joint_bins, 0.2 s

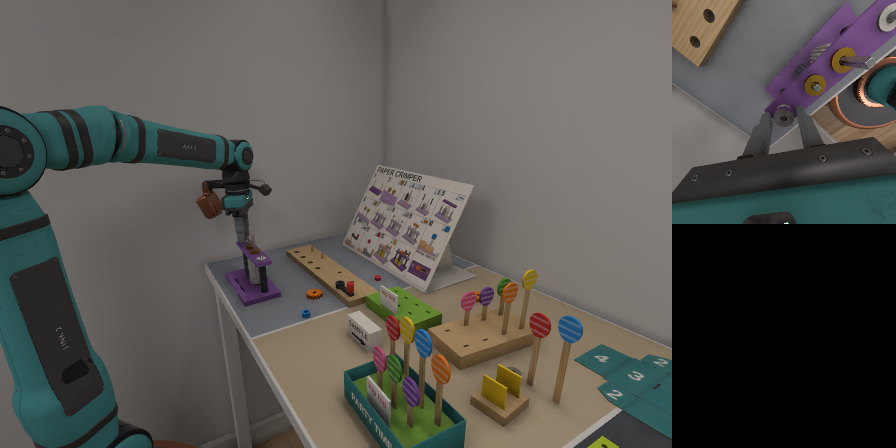R joints -19 -8 112 0 76 -110, 540 161 927, 0 0 -100, -78 -62 0, 34. Base. Camera -48 -721 1281, 71 63 -31, 66 -75 -4

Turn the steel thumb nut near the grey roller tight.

128 127 129 128 127 45 80 128 128 128
